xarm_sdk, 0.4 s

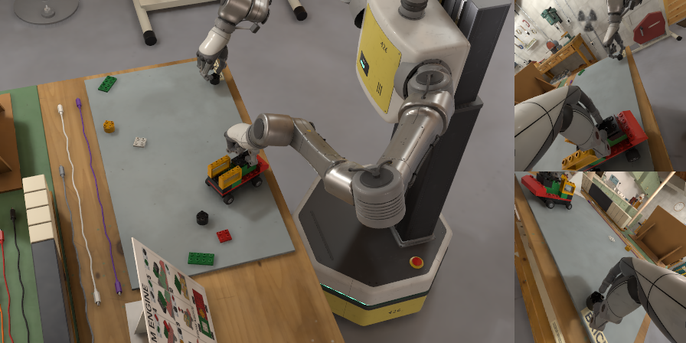R 492 -309 33, 0 0 -100, 85 52 0, 10, tips 17 32 122, 19 70 123, 7 47 80, -11 44 72. L 517 94 103, 0 -1 -100, -44 90 -1, 6, tips 17 -34 122, 19 -65 124, 7 -48 68, -11 -47 60. Base. Camera 900 1288 1518, -22 -61 -76, -96 29 4
right.set_servo_cartesian([491.6, -308.7, 33.2, -179.9, -0.2, 121.4])
right.set_gripper_position(78)
right.move_thumb(16.7, 32.5, 122.0)
right.move_index(18.5, 69.6, 123.3)
right.move_middle(6.7, 46.8, 80.2)
right.move_ring(-10.7, 43.7, 71.6)
left.set_servo_cartesian([516.6, 93.7, 103.0, -179.1, -0.2, -153.9])
left.set_gripper_position(50)
left.move_thumb(17.0, -34.3, 122.2)
left.move_index(19.1, -64.9, 124.1)
left.move_middle(6.7, -48.4, 68.0)
left.move_ring(-10.9, -47.1, 60.1)
base.move(0.0, 0.0, 0.0)

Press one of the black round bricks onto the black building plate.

right.set_servo_cartesian([491.8, -308.4, 31.4, -179.9, -0.2, 121.4])
right.set_gripper_position(19)
right.move_thumb(17.4, 37.8, 122.0)
right.move_index(18.4, 64.4, 123.3)
right.move_middle(7.4, 46.9, 80.5)
right.move_ring(-10.7, 43.7, 71.0)
left.set_servo_cartesian([516.4, 94.1, 99.6, -179.1, -0.3, -154.0])
left.set_gripper_position(0)
left.move_thumb(18.0, -42.3, 119.5)
left.move_index(20.4, -56.7, 120.0)
left.move_middle(6.7, -48.1, 68.0)
left.move_ring(-10.9, -47.2, 60.2)
